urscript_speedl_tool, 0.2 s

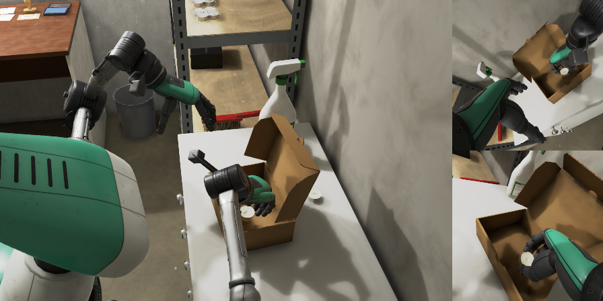R 46 735 632, -9 99 8, 71 1 71, 28, tips 16 24 124, 21 66 125, 4 70 126, -12 62 122, -28 63 109. L -93 590 755, 0 100 0, -99 0 -15, 96, tips 15 12 123, 21 -106 124, 4 -106 125, -13 -107 122, -28 -104 102. Camera 795, 0 66 75, 100 0 0

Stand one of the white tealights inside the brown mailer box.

speedl(in_tool([-0.011, 0.005, 0.105, 0.00, 0.00, 0.00]), a=5) # right
rq_move(220) # right
set_thumb([-0.002, -0.009, 0.001]) # right
set_index([-0.001, 0.005, 0.000]) # right
set_middle([0.000, 0.000, 0.000]) # right
set_ring([0.000, 0.000, 0.000]) # right
set_little([0.000, 0.000, 0.000]) # right
speedl(in_tool([0.000, 0.000, 0.000, 0.00, 0.00, 0.00]), a=5) # left
rq_move(0) # left
set_thumb([0.000, 0.000, 0.000]) # left
set_index([0.000, 0.000, 0.000]) # left
set_middle([0.000, 0.000, 0.000]) # left
set_ring([0.000, 0.000, 0.000]) # left
set_little([0.000, 0.000, 0.000]) # left
